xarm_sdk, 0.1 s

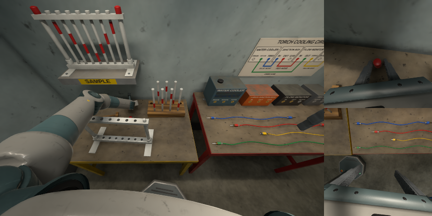R 411 -538 481, 0 0 -100, 0 -100 0, 128. L 815 428 20, 63 34 -70, 47 -88 0, 44. Base. Camera 132 10 826, 64 10 -76, 15 -99 0
right.set_servo_cartesian([410.8, -537.5, 480.8, -179.9, 0.1, 0.0])
right.set_gripper_position(850)
left.set_servo_cartesian([815.1, 428.4, 20.1, 179.9, -46.0, 28.2])
left.set_gripper_position(290)
base.move(0.0, 0.0, 0.0)

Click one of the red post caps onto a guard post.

right.set_servo_cartesian([411.0, -537.3, 480.9, -180.0, 0.1, 0.0])
left.set_servo_cartesian([815.2, 428.7, 18.9, 179.9, -46.0, 28.2])
left.set_gripper_position(124)
base.move(-0.1, 0.1, 0.0)
